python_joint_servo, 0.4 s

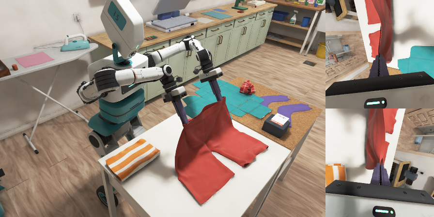R joints 129 17 -107 105 -92 80 6, 515 -54 402, 59 -11 -80, 79 -14 60, 3. L joints 122 56 -105 108 86 -69 -46, 568 240 402, 58 -11 -80, -79 14 -59, 2. Torso joints 322. Base. Camera 903 -832 1099, -45 67 -59, 82 58 3
right.servo_j([2.251, 0.297, -1.872, 1.836, -1.605, 1.388, 0.112])
right.gripper.move(0.003)
left.servo_j([2.124, 0.975, -1.827, 1.883, 1.496, -1.197, -0.801])
left.gripper.move(0.002)
torso.move(0.322)
base.move(0.000, 0.000, 0.000)

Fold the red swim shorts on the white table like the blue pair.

right.servo_j([2.203, 0.297, -1.866, 1.890, -1.522, 1.374, 0.153])
left.servo_j([2.098, 1.010, -1.850, 1.944, 1.551, -1.263, -0.799])
left.gripper.move(0.003)
